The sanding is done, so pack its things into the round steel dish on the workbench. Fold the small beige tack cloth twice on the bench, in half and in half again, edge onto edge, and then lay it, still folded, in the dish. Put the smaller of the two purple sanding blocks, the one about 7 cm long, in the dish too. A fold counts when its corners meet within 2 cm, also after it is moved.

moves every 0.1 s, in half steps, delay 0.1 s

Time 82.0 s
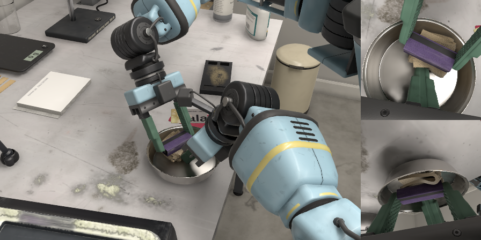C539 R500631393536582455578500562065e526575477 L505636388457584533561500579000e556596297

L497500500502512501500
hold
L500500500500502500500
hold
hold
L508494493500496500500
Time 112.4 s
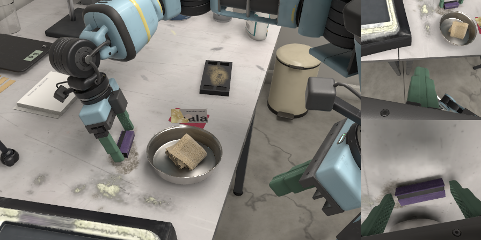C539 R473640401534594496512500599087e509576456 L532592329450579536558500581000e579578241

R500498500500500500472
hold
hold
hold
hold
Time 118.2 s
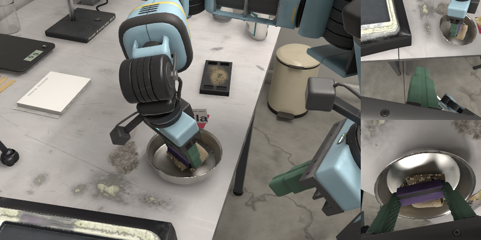C539 R504632385527594522435500576064e505572448 L532592329450579536558500581000e579578241

R487460507500512500500
R475462519500524500500
R465476526500532500500
R457490525500534500500
R453498524502534501500
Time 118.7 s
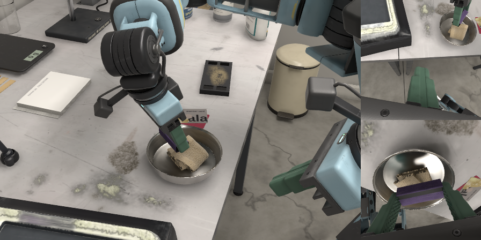C539 R498624389530594516451501587064e507570452 L532592329450579536558500581000e579578241

R453500524502536501500
R453500524500536500500
R451502523500534500500e505498509
R451502523500534500500e503492505
R451502523499534502500e505498509
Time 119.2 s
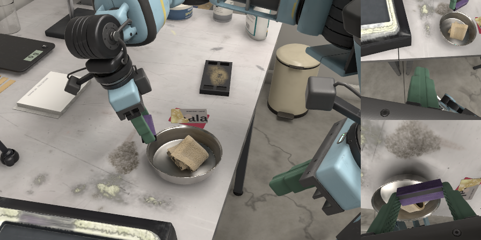C539 R484624395534594506483500598064e509570455 L532592330450579536558500581000e579578241

R453508524500534503500 Le501494498
R455516521502532501500
R466536514500524500500
R481560508500514500500
R492558504
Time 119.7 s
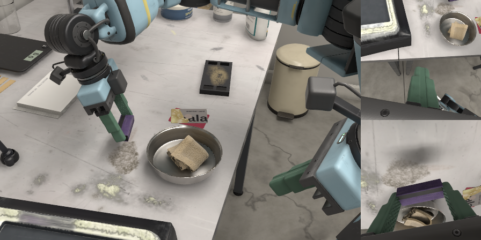C539 R473630401534594496511500599064e509571456 L532592330450579536558500581000e579577240

R499546502
R502532501
R502522501500500500519
R498510499
hold
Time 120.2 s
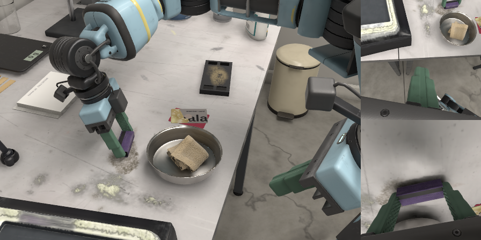C539 R473640401534594496512500599064e509576456 L532592329450579536558500581000e579578240

R500500500
hold
hold
hold
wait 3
R500482500502500501500
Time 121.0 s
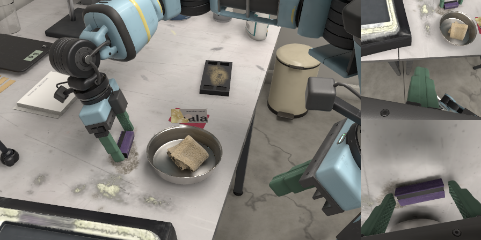C539 R473640401534594496512500599083e509576456 L532592329450579536558500581000e579578240

R500460500502500504500
R504436498504502508500
R515426494507504511491
R543444481509504515500
R570472469514504518490
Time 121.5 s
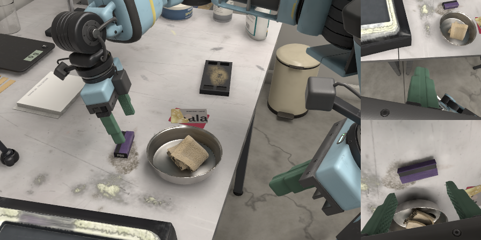C539 R475626400527596499514497599074e510571458 L532592330450579536558500581000e579578240

R585492463514506521500e509482512
R589500461514506521492
R587502464512506520500
R580504466512506517500
R557512476509504512500
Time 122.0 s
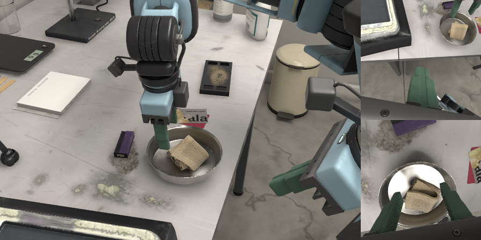C539 R496624391510599510520488597059e511568459 L532592329450579536558500581000e579578240

R531518486505502507500
R513514493
R504504498500500500497
R500500500500500500497
hold
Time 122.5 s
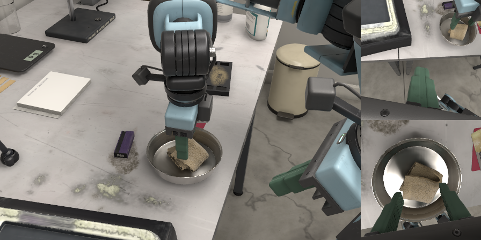C539 R505627387503599515523485596056e509568456 L532592329450579536558500581000e579578240

hold
hold
R500502503500514500500
R498502506501528498497
R497502508501534498500
R499502507501536498500
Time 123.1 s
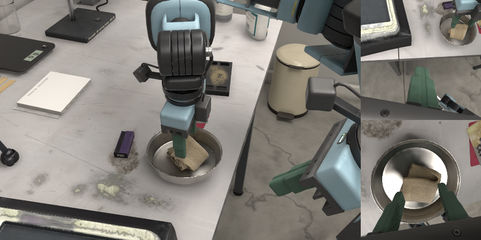C539 R504627388506599515536484592053e509568456 L532592329450579536558500581000e579578240

R499502507500536500500
R498502506500536500496e505496507
R498502506501536498500
R499502507501536498500
R498504509501536498500
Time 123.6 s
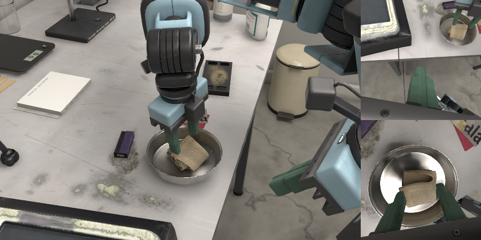C539 R504628390512599512565483574049e511568458 L532592329450579536558500581000e579577240

R497502508500536500496
R498502506500536500500
R498502506501534498500
R498502506501536498500
R498502506501536498496
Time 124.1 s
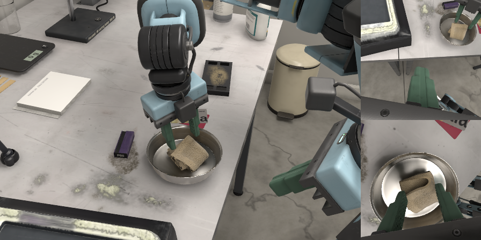C539 R503628392516598509584482551045e513569461 L532592329450579536558500581000e579578240

R498502506501536498500
R498504506500536500500
R498506506500534500500e508496509
R499510504501530498500
R498520503500518500500
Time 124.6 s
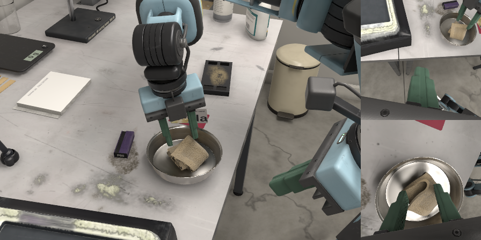C539 R503630393519598503597481517041e515570465 L532592330450579536558500581000e579577240

R499532502500506500497
R502528501500500500497
R500520500
hold
R500504500
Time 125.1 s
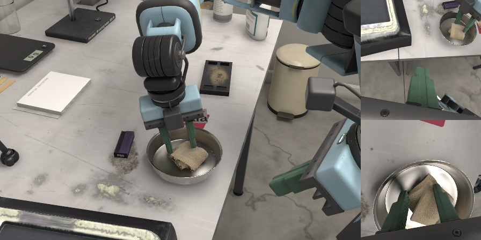C539 R503636394519598502597481512038e515572465 L532592329450579536558500581000e579577240

hold
hold
R500502500
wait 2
R502502501500492500504
R503502502500486503508
R503502502499486504500
R502502504499486504503
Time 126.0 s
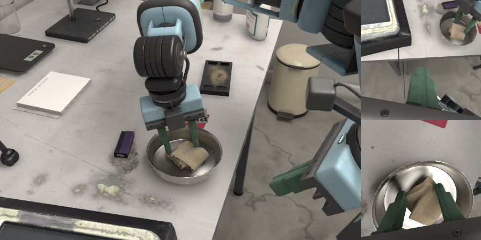C539 R503636394518598503597482516045e515572465 L532592329450579536558500581000e579577240

R503502505500486503500
R505502504500488503504
R505502504500490503500
R503502502499490502500
hold
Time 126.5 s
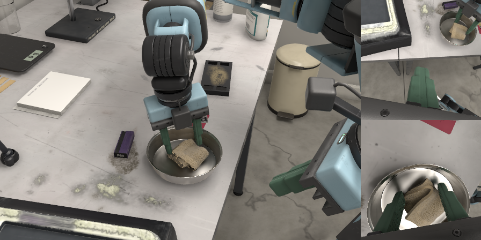C539 R504636395514599504595485527052e516572466 L532592329450579536558500581000e579577240

R502502501
hold
hold
R502488501
R501476498500498500503
R503466490500494500500
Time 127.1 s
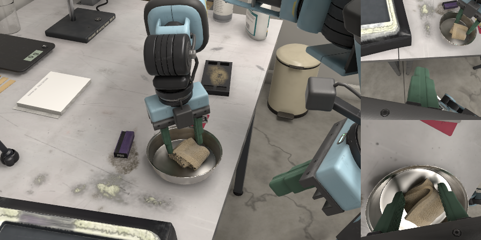C539 R504635395514599504594486530052e516572467 L532592329450579536558500581000e579577240

R506464482502490501500
R510468477502488501500
R509476479500488500500
R506488487
R501498496500498500503
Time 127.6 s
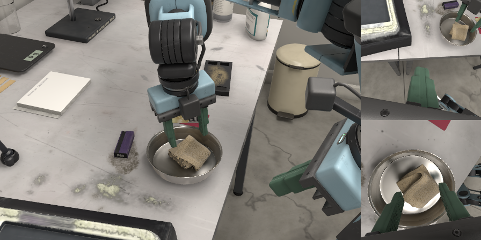C539 R506626391513599505591486538055e514569463 L532592329450579536558500581000e579577240

hold
hold
hold
hold
R489504504493492499460 L495506516
R479508507484484500460 L488514534498500499500
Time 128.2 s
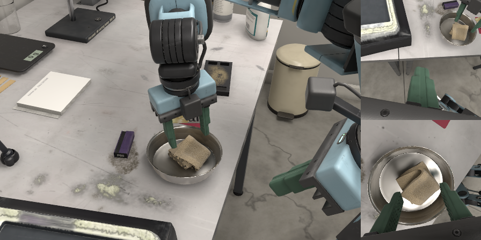C539 R506626390513599505591486540058e513569462 L532592330450579536558500581000e579577240

R473510512480478500460 L480522558
R470510512479476501460 L473528576500498497500
R471512510479476501473 L472534587500498497500
R474514510479476501500 L469536590498498499500
R483522505484482500500 L468536592498498499500
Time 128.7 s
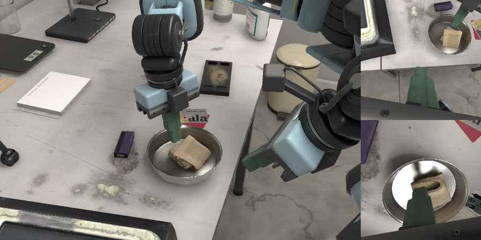C539 R498629393513599489580496560000e519572470 L525600349451580535557500582000e567579255

R493528499493492499500 L469534590498498499500e457502586
R500528497497498500500e498500499 L469538588498498499500e466502582
R502524497 L468542582498498499500
R502518497 L467550574
R501518498 L466560560
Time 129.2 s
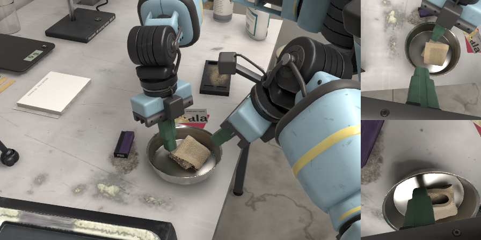C539 R497636393513598484576500565000e520573471 L517611373452582532556500583000e556581278

L465564544500500500500
L467566532
L473556522
L480542515
L491520508
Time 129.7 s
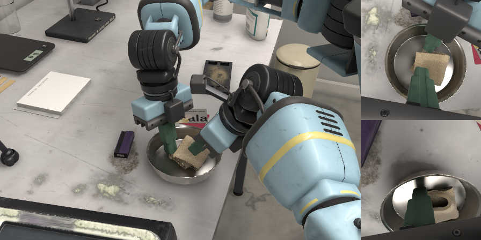C539 R497637393514598484576500565000e520574471 L508627383452582532556500583000e555589291

L496506502
hold
hold
L500508500
L499518502e500502500
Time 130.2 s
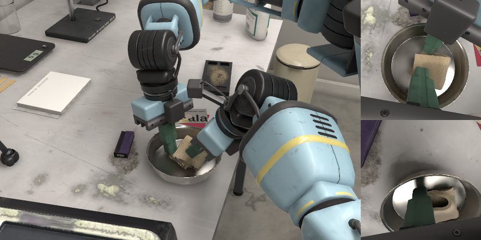C539 R497637393514598484576500565000e520574471 L507629384452582532556500583000e555591292

L499520502500502500500
L498516503500506500500
L496510505500508500500
L495506506500512500500
L495502509500514500500
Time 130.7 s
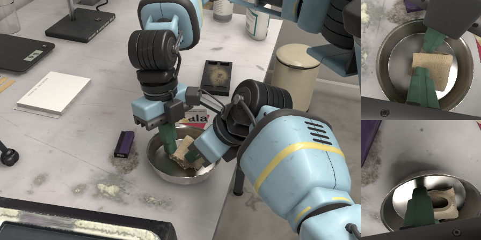C539 R497637393514598484576500565000e520574471 L507633385454582534560500580000e555592292

L495502509500514500500
L497502510500512500500
L497502508500512500500
hold
L499502502
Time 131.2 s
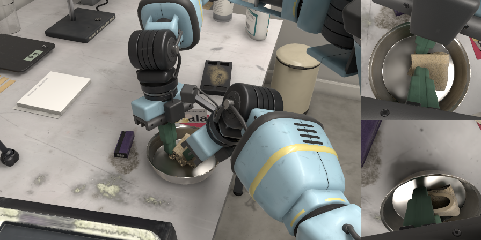C539 R497637393513598484576500565000e520574471 L506633387458582539569500573000e555592292

hold
hold
L502498494501496498500
L506496487501490498500
L504488485500488500500
L498478486499490502500
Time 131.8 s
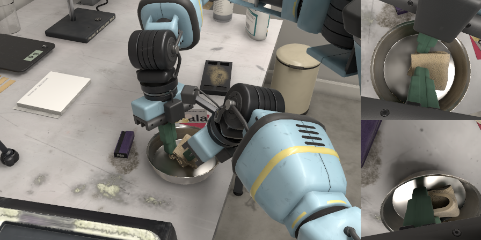C539 R497637393513598484576500565000e520574471 L507633386457582538566499575000e555593291

L478478485500492500500
L461484485500494500500
L459500488
L463514491
L477526497e501504506
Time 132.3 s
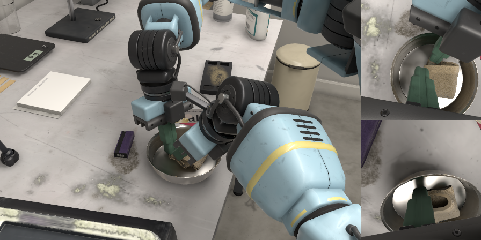C539 R497637393513598484576500565000e520574471 L500629382454582535561500579000e555590291

L490528500
L499518502
hold
hold
hold
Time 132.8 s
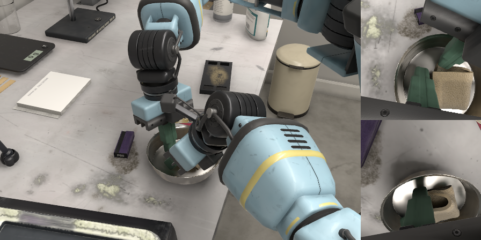C539 R497637393513598484576500565000e520574471 L497634382454582535561500579000e555592292

L500500503500502500500
L503500505500504500500
L507500508500506500500
L508500509500506500500
L507500508500506500500
L508500506500506500500
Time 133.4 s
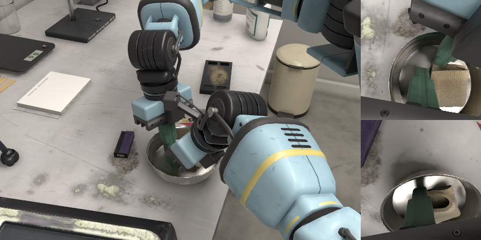C539 R497637393513598484576500565000e520574471 L499634383456582537565500576000e555592292

L508500506500506500500
L507500508501506498500
L507502508
L505502507500504500500
L505500504
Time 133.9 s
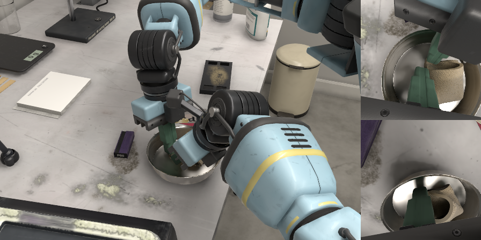C539 R497637393513598484576500565000e520574471 L500634385458582540568499573000e555593293

hold
L500500500
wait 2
L489500491500492500500
L481494480500486500500
L485474473500486500500
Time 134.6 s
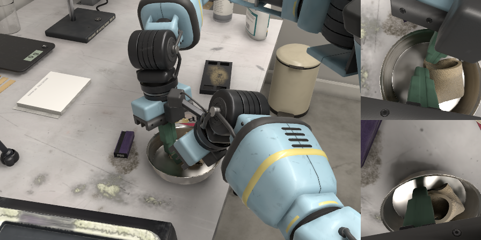C539 R497637393513598484576500565000e520574471 L501634385458582540568500573000e555593293

L499454469500490500500
L515438461
R500500500 L530432452498498499500e502462448
R500486500 L540438440e509464433
R500470500 L547448430e518474422
